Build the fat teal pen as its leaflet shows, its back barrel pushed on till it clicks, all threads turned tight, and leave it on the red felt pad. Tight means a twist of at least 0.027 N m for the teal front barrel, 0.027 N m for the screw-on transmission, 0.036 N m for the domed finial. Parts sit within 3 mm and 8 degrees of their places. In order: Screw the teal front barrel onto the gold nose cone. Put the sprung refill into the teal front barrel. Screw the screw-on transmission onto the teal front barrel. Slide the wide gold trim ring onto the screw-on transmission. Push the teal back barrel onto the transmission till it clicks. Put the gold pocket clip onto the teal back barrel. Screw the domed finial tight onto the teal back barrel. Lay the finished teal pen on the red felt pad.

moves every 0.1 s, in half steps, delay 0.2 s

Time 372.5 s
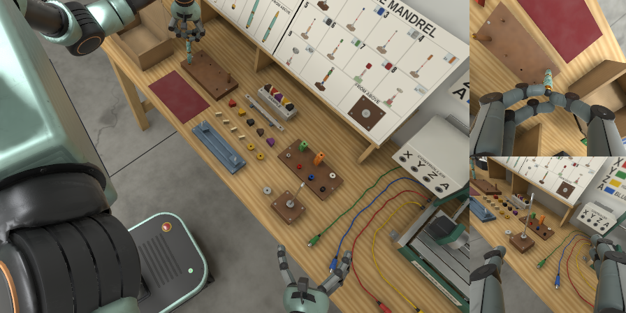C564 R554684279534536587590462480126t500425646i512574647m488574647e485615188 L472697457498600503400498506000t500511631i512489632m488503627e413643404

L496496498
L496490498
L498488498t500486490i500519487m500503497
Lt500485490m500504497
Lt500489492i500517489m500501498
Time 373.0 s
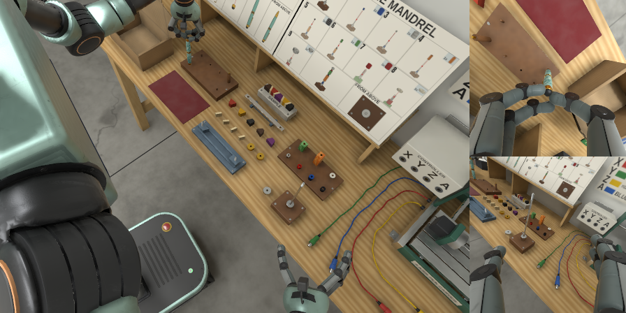C564 R554684279534536587590462480126t500425646i512574647m488574647e485615188 L472696457498600503400497506000t500511632i512489632m488503627e412643404

L498498500t500493495i500514491m500498500
hold
L498498500500492500500
L496498500502456500500
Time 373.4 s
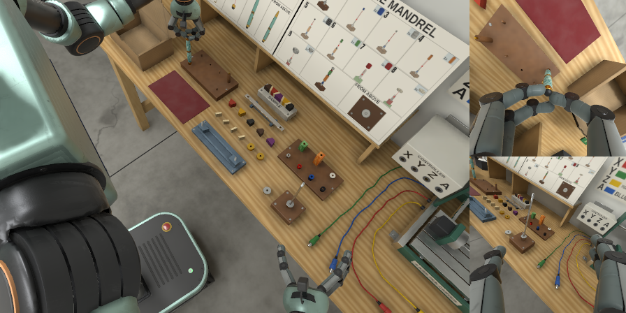C564 R554684279534536587590462480126t500425646i512574647m488574647e485615188 L472696457498600503400498506000t500511632i512489632m488501627e412643404

L492498497502414498500
L492498497502392496500t500491495m500501500
L492498497502390496500t500490494i500515491
L492498495504388496500t500488493i500516490m500503499
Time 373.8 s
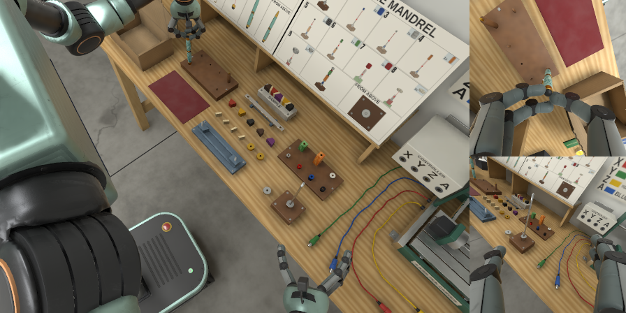C564 R554684279534536587590462480126t500425646i512574647m488574647e485615188 L471696457497600503406498465000t500511631i512489632m488501627e412643404

L494498494504388496500t500487492i500517489m500504498
L494498494504386496500t500486490i500518488m500504497
L496500494502396496500t500484489i500519487m500505496
L496506496502434496500
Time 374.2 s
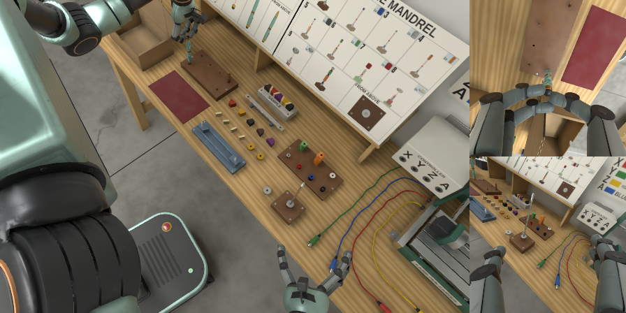C564 R554684279534536587590462480126t500425646i512574647m488574647e485615188 L470696456497600503462502408000t500511632i512489632m488502627e410643404

L498512500500482498500
L498508502498542502500t500486490i500518488m500503497
L500502506498588504500t500490493i500516490m500500499
L500502506498608504500m500501499
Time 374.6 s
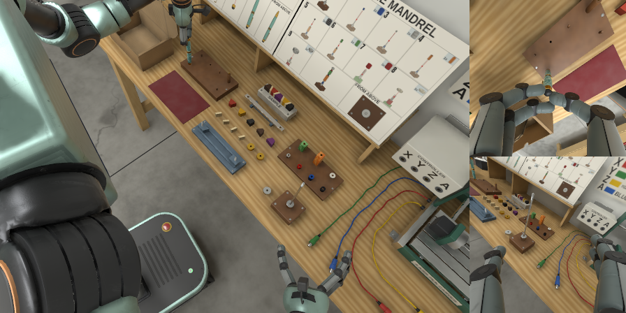C564 R554684279534536587590462480126t500425646i512574647m488574647e485615188 L470697456498600503495503400000t500511631i512488632m488503627e410644404

L500502506498612504500t500488492i500517489
L502502504496616504500t500486491i500518489m500504498
L502502502496616504500t500485490i500519488m500505497
L504502500496616504500i500519487
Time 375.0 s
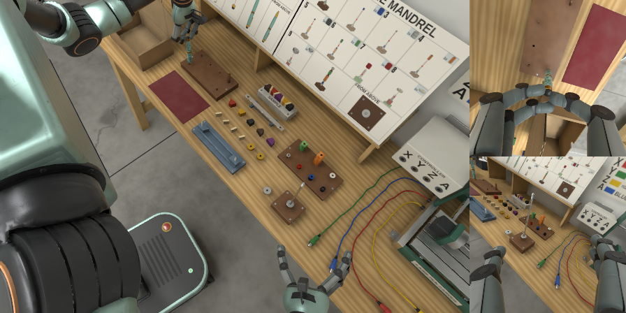C564 R554684279534536587590462480126t500425646i512574647m488574647e485615188 L471697457497600503421500438000t500511631i512488632m488502627e411643404

L504504500498608502500t500485489
L502504500498572502500
L498502498
hold
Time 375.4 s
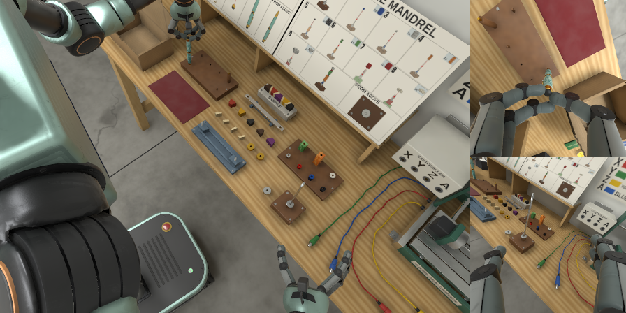C564 R554684279534536587590462480126t500425646i512574647m488574647e485615188 L472697458498600504400498500000t500511631i512488632m488503627e413643404

hold
L498496498
L498490498
L498488498t500486490i500518488m500503497
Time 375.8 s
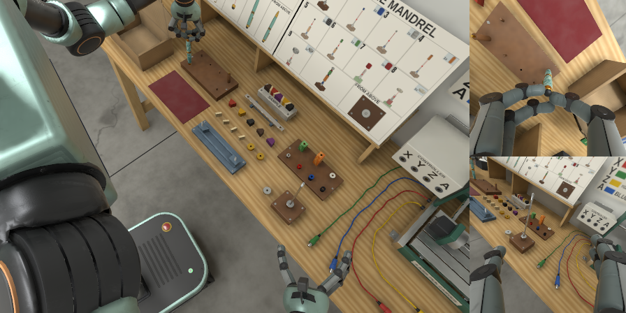C564 R554684279534536587590462480126t500425646i512574647m488574647e485615188 L472697457497600503400497506000t500511631i512489632m488503627e413643404

Lt500485490i500519488
Lt500488492i500516490m500501499
Lt500492495i500513492m500498501
hold
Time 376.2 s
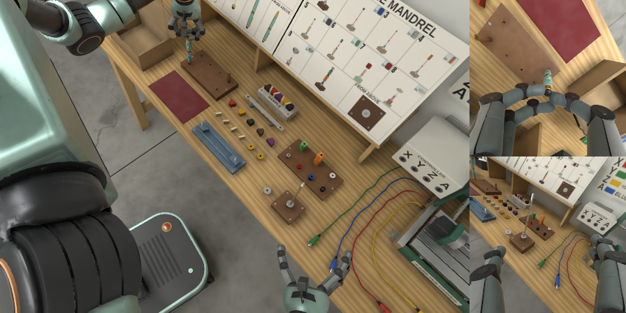C564 R554684279534536587590462480126t500425646i512574647m488574647e485615188 L472696457497600503400497506000t500511631i512489632m488502627e412643404

L498498500500490500500
L496498500502450498500
L492498499502412496500
L490498497502392496500i500514492m500501500
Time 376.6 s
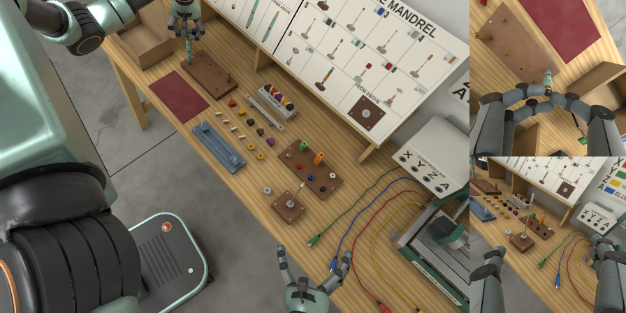C564 R554684279534536587590462480126t500425646i512574647m488574647e485615188 L472696457497600503400497491000t500511631i512489632m488501628e412643404

L492498497502388496500t500490493i500515491m500502499
L494498496504388496500t500488492i500516490m500503498
L494498496504386496500t500487491i500517489
L494498494502388496500t500486490i500518489m500504497
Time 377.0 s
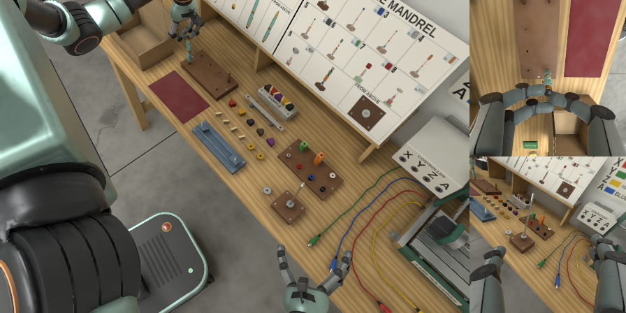C564 R554684279534536587590462480126t500425646i512574647m488574647e485615188 L470696457497600503437501422000t500511631i512489632m488502627e411643404

L496500494502396496500t500484489i500519488m500505497
L496506496502438498500
L498512498500490498500
L498508502498546500500t500486490i500518488m500503497
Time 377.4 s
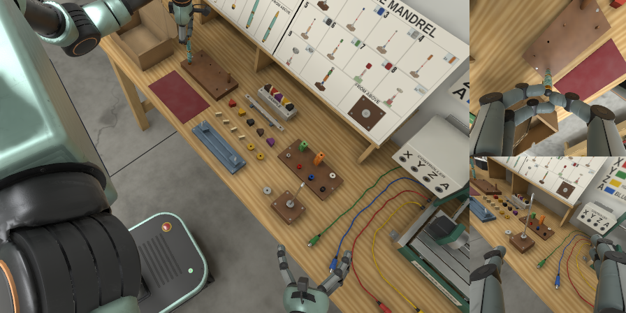C564 R554684279534536587590462480126t500425646i512574647m488574647e485615188 L470697456497600503499503400000t500511631i512488632m488503627e410644404

L498504504498590502500t500490493i500516491m500500499
L500504506498608504500t500489493m500501499
L500504506498614504500t500488492i500517490m500502499
L502504504498616504500t500486491i500518489m500504498
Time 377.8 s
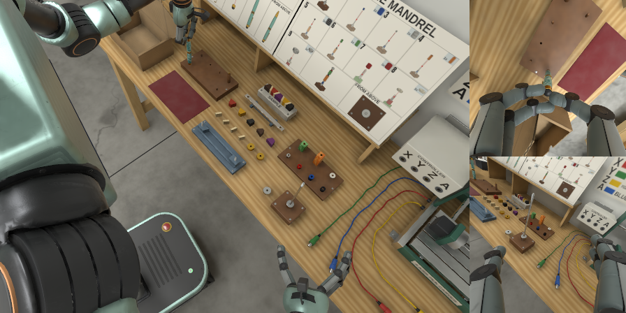C564 R554684279534536587590462480126t500425646i512574647m488574647e485615188 L470697456498600503450502413000t500511631i512488632m488502627e411643404

L502504504498614504500t500485490i500519488m500505497
L502504502498614506500t500484489m500505496
L502504500498604504500
L502504500498566502500i500520488
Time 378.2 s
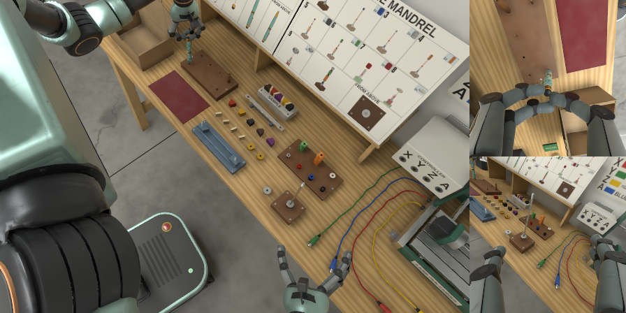C564 R554684279534536587590462480126t500425646i512574647m488574647e485615188 L471697457498600504403499477000t500511631i512488632m488503627e412643404

hold
hold
L496502498
L496496498
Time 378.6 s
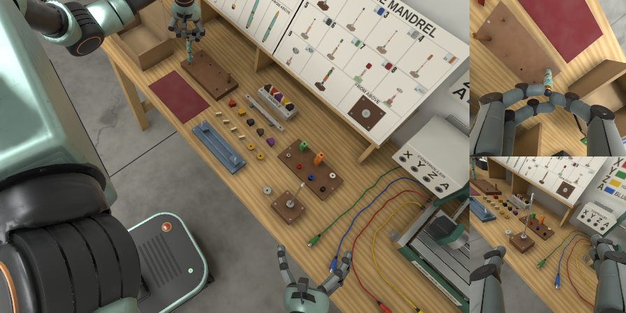C564 R554684279534536587590462480126t500425646i512574647m488574647e485615188 L472697458498600504400498505000t500511631i512488632m488503627e413643404

L496490498
L498490498t500486490i500519489m500503498
L498490498500502500500t500485489i500519488m500504497
L498494498t500486489m500503497
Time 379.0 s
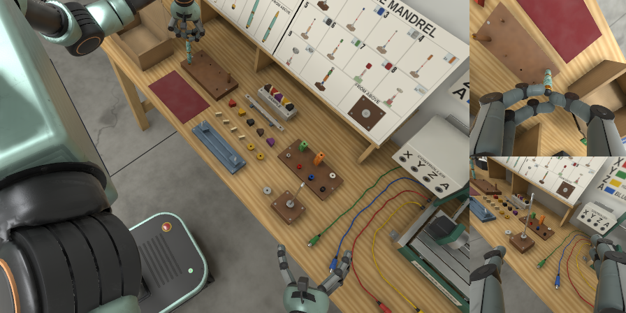C564 R554684279534536587590462480126t500425646i512574647m488574647e485615188 L472696457498600503400497506000t500510632i512488633m488503627e412643404

Lt500489492i500516490m500501499
Lt500492495i500514492m500499501
L498498500500490500500m500499500
L496498500500450498500
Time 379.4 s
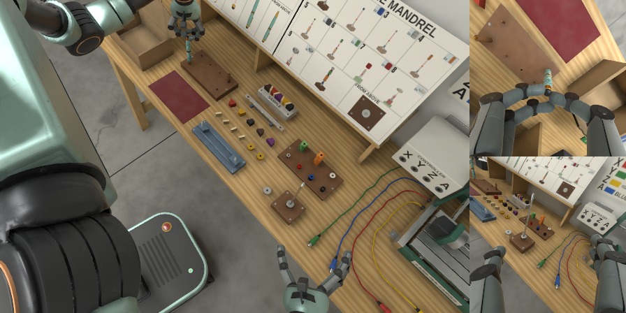C564 R554684279534536587590462480126t500425646i512574647m488574647e485615188 L472696457498600503400497506000t500510632i512488633m488502628e412643404

L492498499502410496500t500492494
L490498497502392496500t500491494
L492498495502388496500t500490493i500515491m500502499
L494498496502388496500t500488492i500516490m500503498
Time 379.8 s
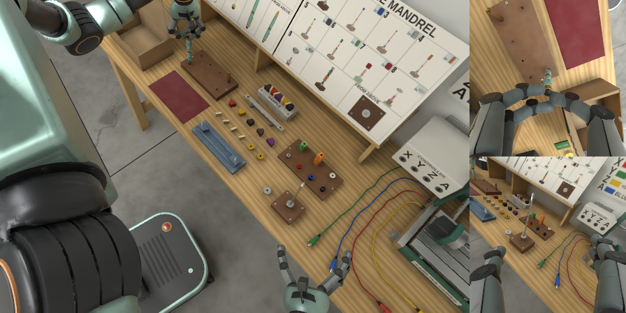C564 R554684279534536587590462480126t500425646i512574647m488574647e485615188 L471696457498600503411499454000t500511632i512489633m488501628e411643404

L494498496502386496500t500487490i500517489m500504497
L494498494502386496500t500485489i500518488m500504497
L496500494502398498500t500484488i500519487m500505496
L496506496502440498500
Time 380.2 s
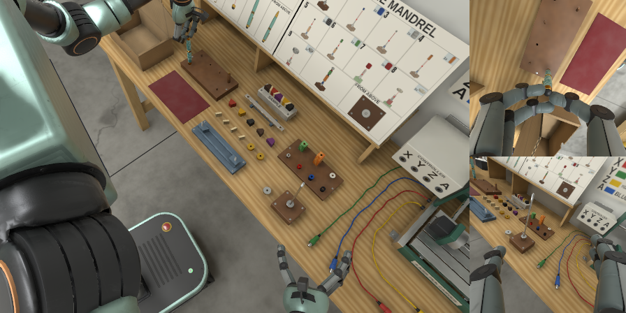C564 R554684279534536587590462480126t500425646i512574647m488574647e485615188 L470696456498600503474502404000t500510632i512488633m488502627e410643404

L498510498502488500500
L498508502500546502500
L500504506498590502500
L500504506496610504500
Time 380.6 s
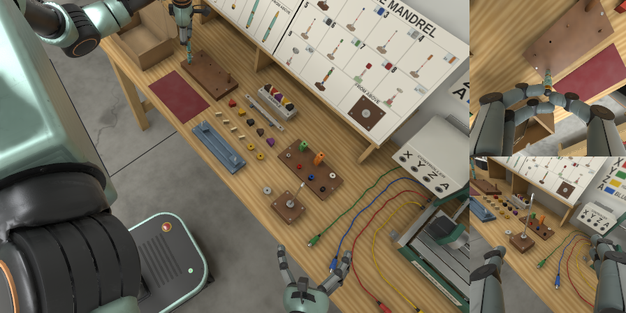C564 R554684279534536587590462480126t500425646i512574647m488574647e485615188 L470697456497600504487503401000t500510631i512488632m488503627e410644403

L500504506496616504500
L502504504496614504500
L502502504498616504500
L502502502498616504500
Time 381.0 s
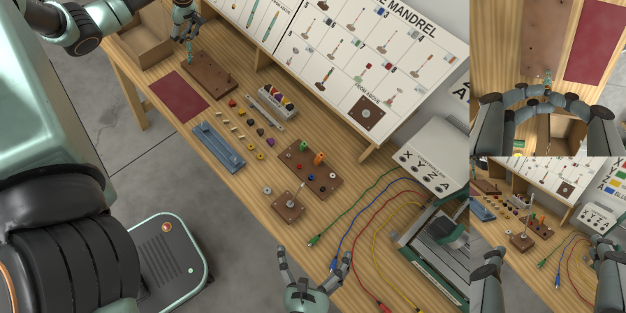C564 R554684279534536587590462480126t500425646i512574647m488574647e485615188 L471697457498600503414499449000t500510631i512488632m488503627e412643404

L502504500498604504500
L500504498498564502500
hold
hold
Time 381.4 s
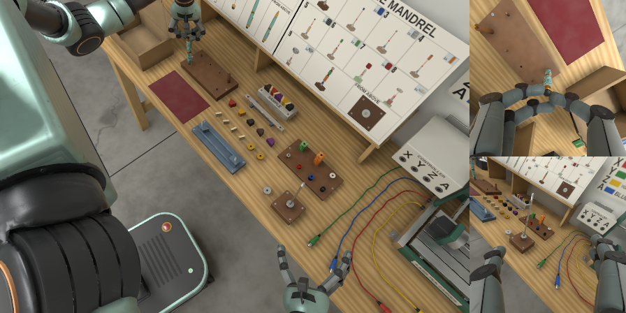C564 R554684279534536587590462480126t500425646i512574647m488574647e485615188 L472697457498600504400497504000t500510631i512488632m488503627e413643404

L496502500500502500500
L498496500
L498490498
L498488498
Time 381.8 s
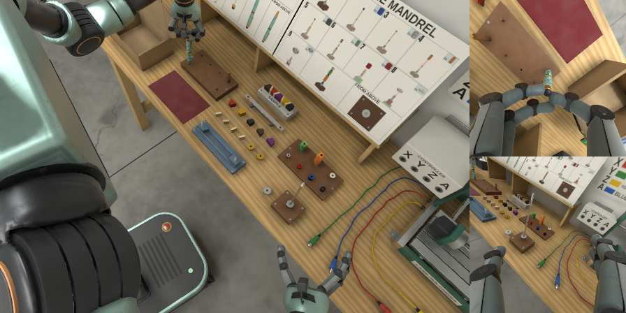C564 R554684279534536587590462480126t500425646i512574647m488574647e485615188 L472697457498600503400497506000t500510631i512488632m488503627e412643404

hold
hold
hold
hold
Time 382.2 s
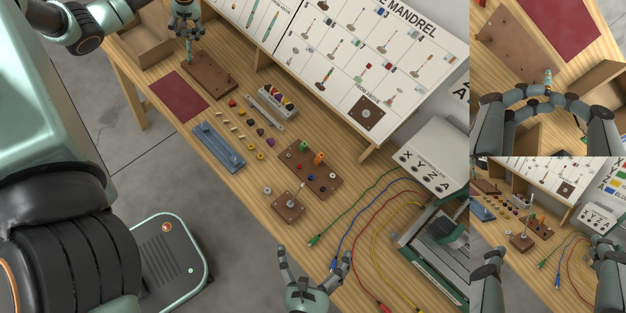C564 R554684279534536587590462480126t500425646i512574647m488574647e485615188 L472696457498600504400497506000t500510631i512488632m488503627e412643404

L496500500500454498500
L494498500502410498500
L492498499502390496500
L492498497502388496500
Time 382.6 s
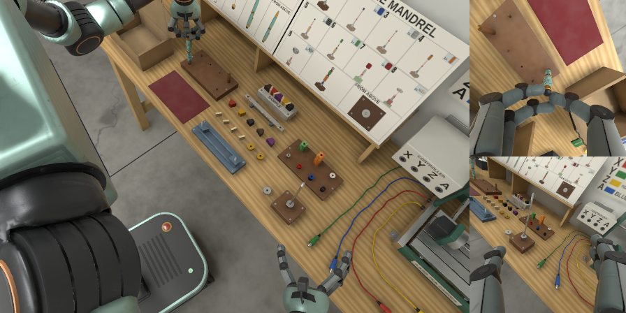C564 R554684279534536587590462480126t500425646i512574647m488574647e485615188 L471696457497600503406498465000t500510631i512488632m488503627e412643404

L492498495502388496500
L492498493502386496500
L494498494504390496500
L496500494504394496500
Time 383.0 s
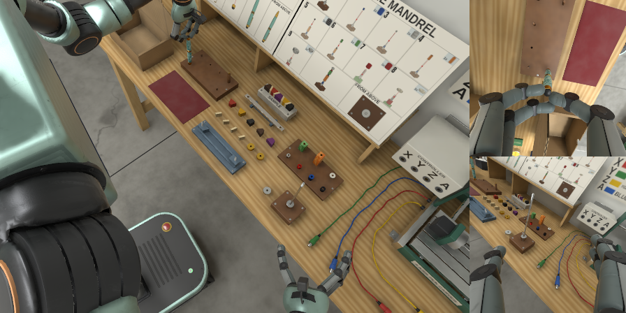C564 R554684279534536587590462480126t500425646i512574647m488574647e485615188 L470696456497600503462502408000t500510631i512488632m488503627e410643404

L498506496502434498500
L496512498
L498510500500496500500
L496506500500506500500
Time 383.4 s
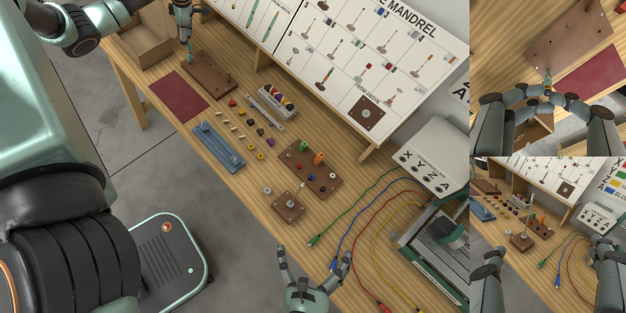C564 R554684279534536587590462480126t500425646i512574647m488574647e485615188 L470697456497600503500503400000t500510631i512488632m488503627e410644403

L498506502498546502500
L498506506496588502500
L498506506496610504500
L498504506498614504500
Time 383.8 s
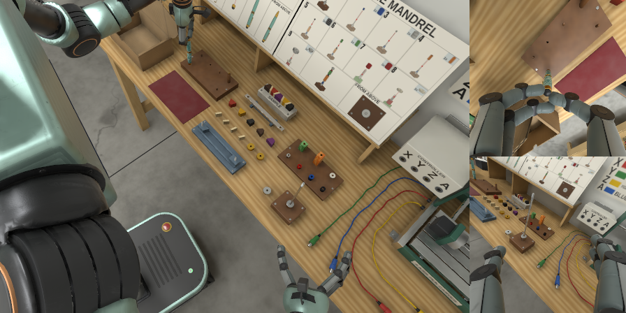C564 R554684279534536587590462480126t500425646i512574647m488574647e485615188 L471697456498600503470502405000t500510631i512488632m488503627e411643404

L502504504498616504500
L502504502498616504500
L502504500496616504500
L502502500496608504500
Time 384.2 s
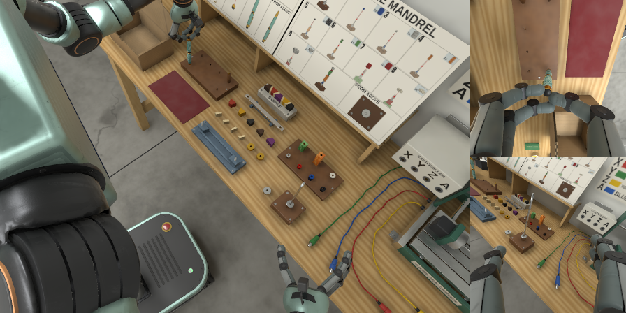C564 R554684279534536587590462480126t500425646i512574647m488574647e485615188 L471697457498600504410500456000t500510631i512488632m488503627e412643404

L500502500498568504500
L498502500500528502500
hold
hold
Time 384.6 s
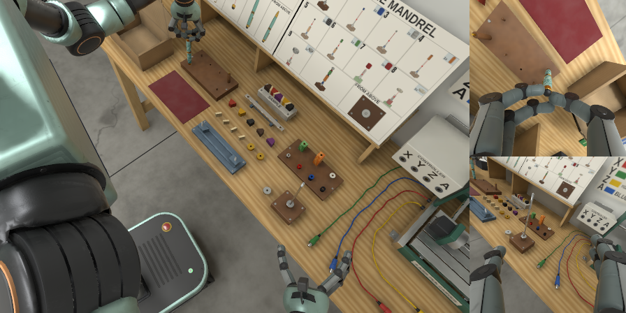C564 R554684279534536587590462480126t500425646i512574647m488574647e485615188 L472697457497600503400497505000t500510631i512488632m488503627e413643404

Lt500488492i500515492m500503498
L498498498t500496497i500506497m500501499
Lt500501500i500499500m500499500
Lt500502500i500498500m500498500
Lt500504500i500496500m500497500
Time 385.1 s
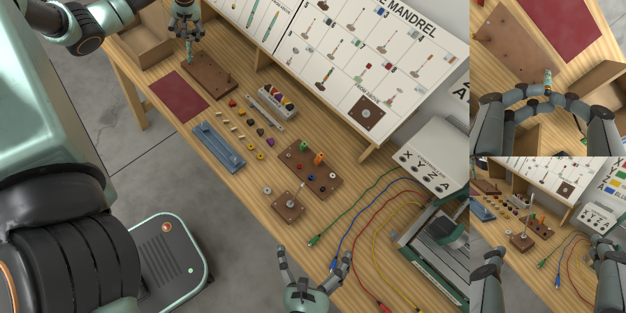C564 R554684279534536587590462480126t500425646i512574647m488574647e485615188 L472697457497600503400497506000t500511631i512488632m488502627e413643404

Lt500505500i500496500m500495500
Lt500506500i500494499m500489501
Lt500503499i500498499m500486503
Li500501499m500488503
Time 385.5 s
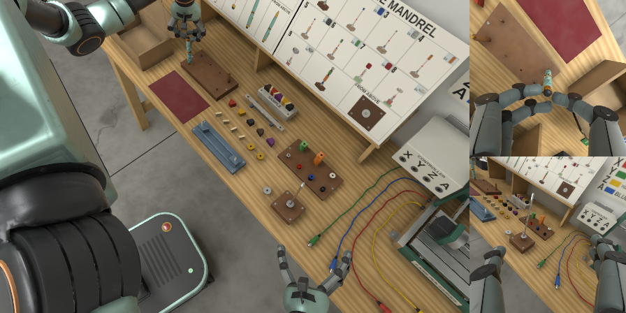C564 R554684279534536587590462480126t500425646i512574647m488574647e485615188 L472697457497600503400497506009t500516631i512483632m488497627e413643404

Li500502499
Lt500500499
Lm500498501
L498500498
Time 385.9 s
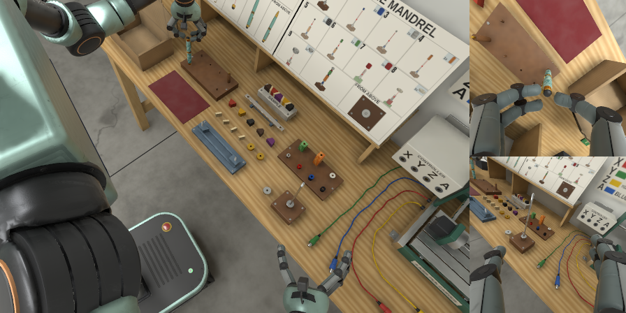C564 R554684279534536587590462480126t500425646i512574647m488574647e485615188 L472697457497600503400497506016t500517630i512484631m488485630e413643404

L498502498t500495500i500504500m500504501
Li500505500m500505500
Lt500495500i500505500m500505500
Lt500496500i500505500m500505500
Lt500501500i500501500m500505500
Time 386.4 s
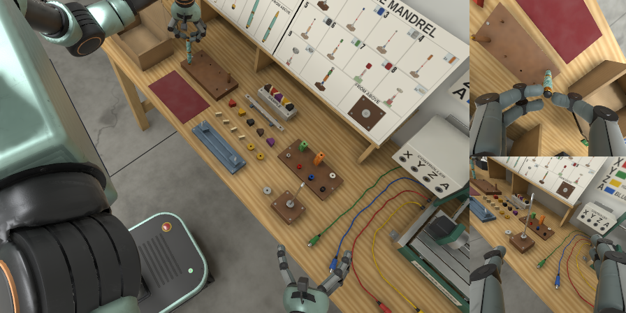C564 R554684279534536587590462480126t500425646i512574647m488574647e485615188 L472698457497600503400497506007t500513630i512487631m488489631e413643404

Lm500505500
Lt500499498i500503498m500501499
Lt500494497i500505497m500502498
Lt500491495i500507496m500504496
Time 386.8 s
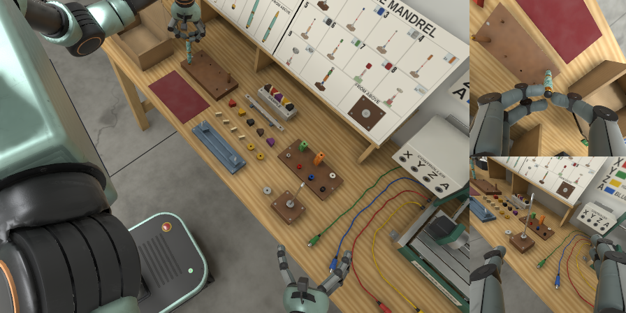C564 R554684279534536587590462480126t500425646i512574647m488574647e485615188 L472698457497600503400497506005t500513629i512489631m488494630e413643404

Lt500491495i500508496m500505497
Li500509496
Lt500492495i500510495
Li500511495
Lt500492495m500501500
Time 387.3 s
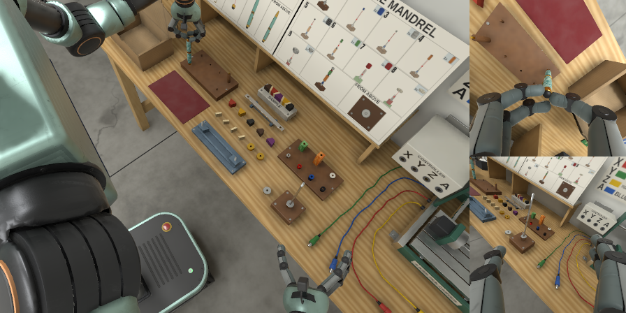C564 R554684279534536587590462480126t500425646i512574647m488574647e485615188 L472698457497600503400497506000t500511629i512487631m488499627e413643404

hold
L498496500
L498482498
L500464498
L498452496
L496456494500498500500t500491495i500512494m500501500
L497470490496488498500
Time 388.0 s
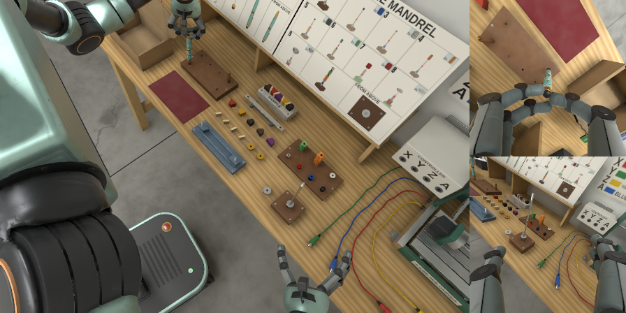C564 R554684279534536587590462480126t500425646i512574647m488574647e485615188 L472692457497600503400497506000t500511630i512487632m488499627e412642405

L495488484492478495500
L494500476490470495500
L492504471488464493500
L492504469486462493500
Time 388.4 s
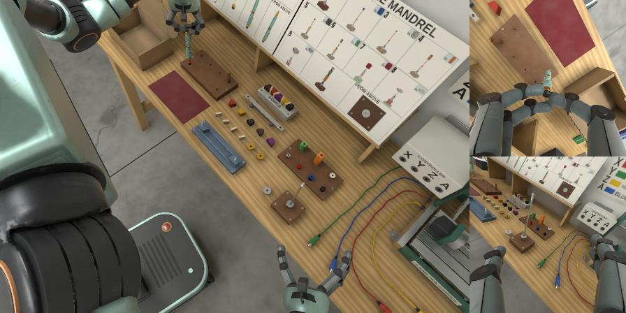C564 R554684279534536587590462480126t500425646i512574647m488574647e485615188 L472689452500600498401500489000t500510630i512487632m488499627e410642406

L490504469488462493500
L492504467488462493500
L490506467486462493500
L490506469486462493500
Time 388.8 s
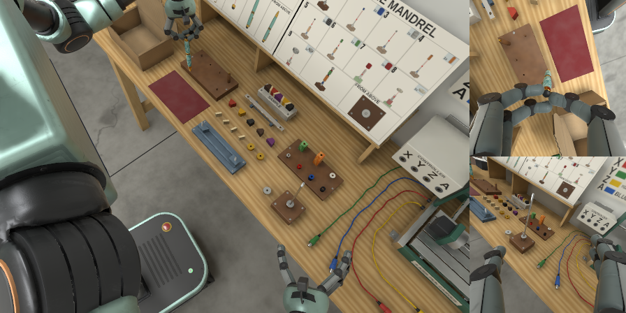C564 R554684279534536587590462480126t500425646i512574647m488574647e485615188 L470690446506599491406502465000t500510630i512487632m488499627e403643405

L490506469488462493500
L490504469488462493500i500513493
L492504467488464493500
L492504467488464493500
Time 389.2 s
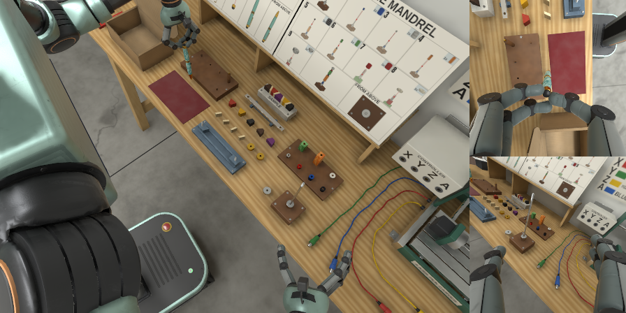C564 R554684279534536587590462480126t500425646i512574647m488574647e485615188 L469691440514598485420502440000t500510630i512487632m488499627e395643404

L492506467487462491500
L490506469487462491500
L490504469488464493500
L490504467488464493500
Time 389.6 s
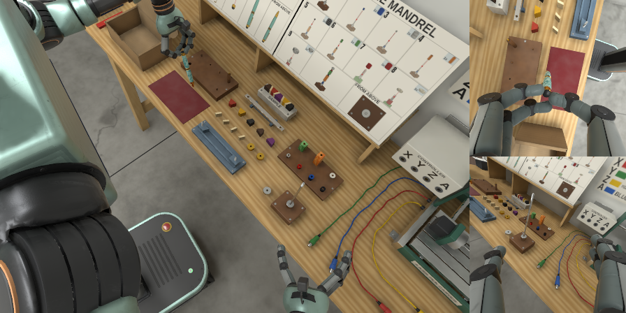C564 R554684279534536587590462480126t500425646i512574647m488574647e485615188 L468693432525595482442499418000t500510630i512487632m488499627e386642403

L492506467488462493500
L492506467488462493500
L492504469488462493500
L492504477488468493500
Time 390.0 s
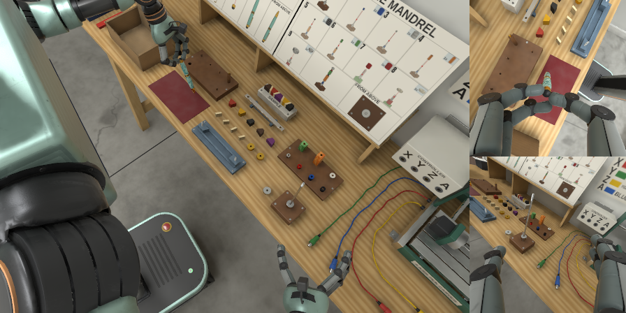C564 R554684279534536587590462480126t500425646i512574647m488574647e485615188 L467694426533593482463495407000t500510630i512487632m488499627e376640401

L493504483490474493500
L495508488494484496500
L495512490
L494518494500498500500
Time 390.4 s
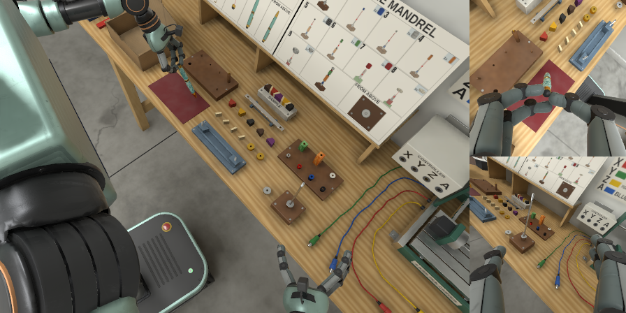C564 R554684279534536587590462480126t500425646i512574647m488574647e485615188 L466695422540590483481490402000t500510630i512487632m488499627e370637400

L494520496
L492520499
L488520503
L475522510500500502500
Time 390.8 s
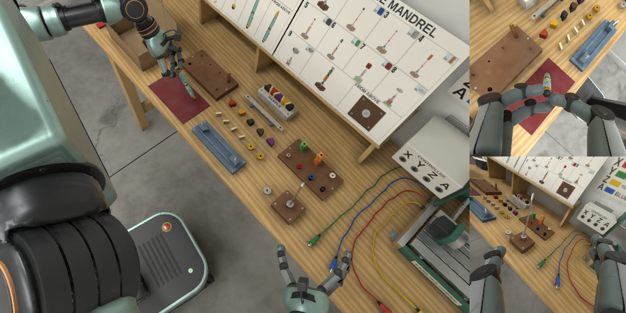C564 R554684279534536587590462480126t500425646i512574647m488574647e485615188 L465700422540590483482490402000t500510630i512487632m488499627e370639397

L463524514502500502500t500492495i500514492
L459528515502500504500
L459532515502500504500
L465532516
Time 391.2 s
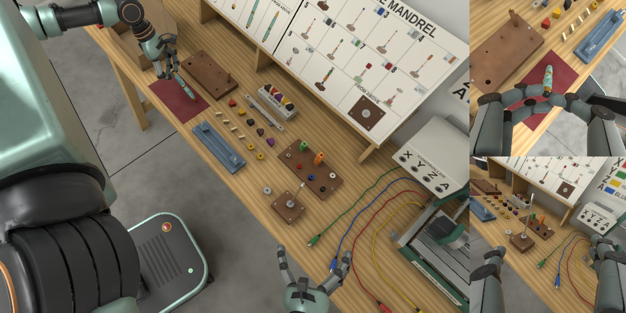C564 R554684279534536587590462480126t500425646i512574647m488574647e485615188 L459705424538591484483490402000t500510630i512487632m488499627e367637398

L467536514502500504500
L469538512502500504500
L473540508502500504500
L475544508504500504500
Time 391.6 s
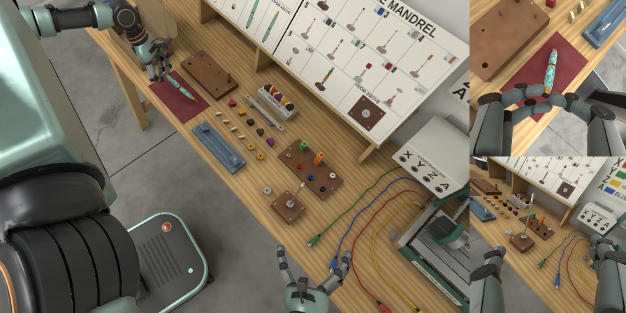C564 R554684279534536587590462480126t500425646i512574647m488574647e485615188 L452713427536592485483490402000t500510630i512487632m488499627e365636397

L479544509
L483544507502500504500
L486540505502500504500
L490532501
